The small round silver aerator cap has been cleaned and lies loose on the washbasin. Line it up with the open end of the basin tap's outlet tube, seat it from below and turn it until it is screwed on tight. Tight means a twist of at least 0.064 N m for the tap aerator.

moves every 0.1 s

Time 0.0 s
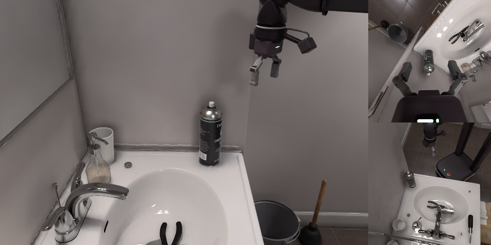C528 R546561418500600500427500432070e567513405

R500500500500500500470
R496500501501495501500
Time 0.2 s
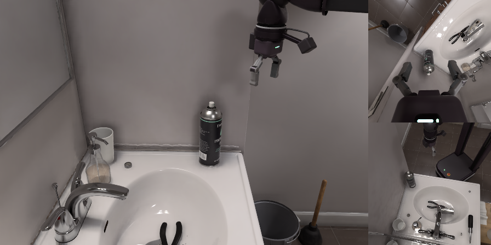C528 R546561418500600500427500432070e567513405

R489500504503487503500
R479499506506476504500
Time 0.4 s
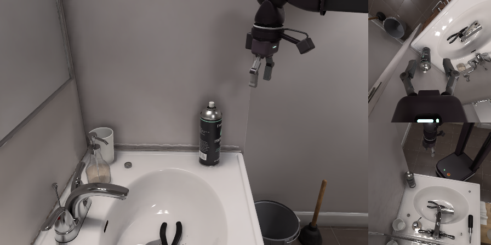C528 R543561419497600503436501423047e566513405

R471499508510467505500
R467498509512462505500
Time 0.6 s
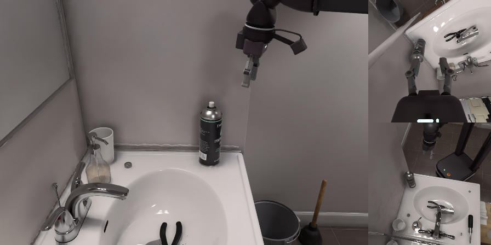C528 R538561420493599508452504412040e562513404

R466496509513461504500
R466495510515461503500
